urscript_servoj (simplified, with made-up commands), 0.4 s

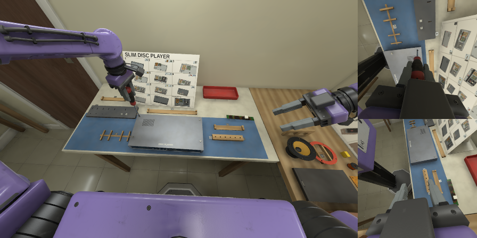R joints 126 101 76 116 -6 -115 -24, 361 -333 259, 3 71 -71, 100 -3 0, 55. L joints 153 26 22 99 -13 -79 119, 506 240 206, 0 0 -100, 94 -33 0, 30. Torso joints 665. Base. Head 2 55. Camera 121 2 589, 57 2 -82, 4 -100 0
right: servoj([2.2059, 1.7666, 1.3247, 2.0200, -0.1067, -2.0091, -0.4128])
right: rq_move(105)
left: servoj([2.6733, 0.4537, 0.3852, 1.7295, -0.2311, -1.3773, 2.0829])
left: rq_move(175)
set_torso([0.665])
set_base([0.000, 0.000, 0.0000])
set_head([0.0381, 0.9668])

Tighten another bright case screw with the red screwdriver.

right: servoj([2.2049, 1.7654, 1.3226, 2.0196, -0.1091, -2.0063, -0.4153])
left: servoj([2.5134, 0.6695, 0.6530, 1.7239, -0.4372, -1.5592, 1.1752])
left: rq_move(199)
set_base([0.000, 0.000, 0.0003])
